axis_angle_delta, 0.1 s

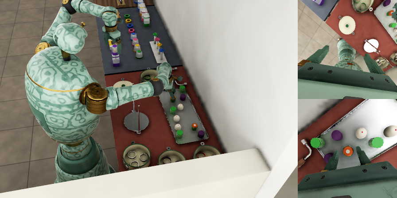R 640 -213 850, 22 -26 -94, -77 -64 0, 54. L 403 86 1166, 0 0 -100, 0 -100 0, 110. Base. Camera -378 -1070 2134, 48 51 -71, 74 -67 2

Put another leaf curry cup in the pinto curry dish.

right position: -0.1 0.1 -1.3; rotation: -0.49 -0.87 0.00 0.5; gripper: 5.0
left position: 0.0 0.0 0.0
base: 0.0 0.0 0.0
